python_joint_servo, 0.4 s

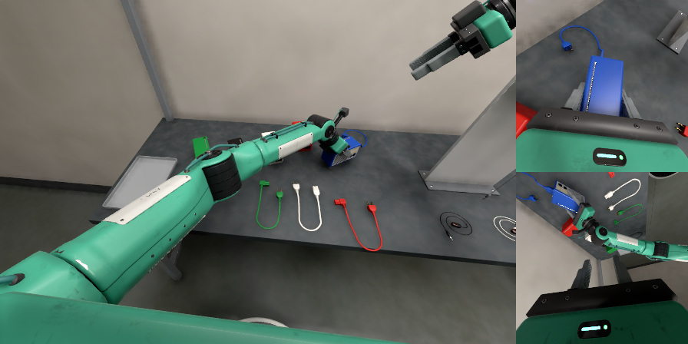R joints 92 53 -60 85 113 -92 -35, 643 -289 426, 16 59 -79, -96 27 0, 42. L joints 70 -14 -74 36 73 -41 -16, 778 -252 72, 38 -61 -70, -85 -53 1, 60. Torso joints 621. Camera 136 5 611, 67 7 -74, 11 -99 0
right.servo_j([1.609, 0.926, -1.050, 1.483, 1.974, -1.597, -0.615])
right.gripper.move(0.042)
left.servo_j([1.226, -0.240, -1.288, 0.621, 1.281, -0.721, -0.275])
left.gripper.move(0.060)
torso.move(0.621)

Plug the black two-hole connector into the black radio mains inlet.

left.servo_j([1.192, -0.265, -1.280, 0.563, 1.278, -0.686, -0.316])
left.gripper.move(0.084)
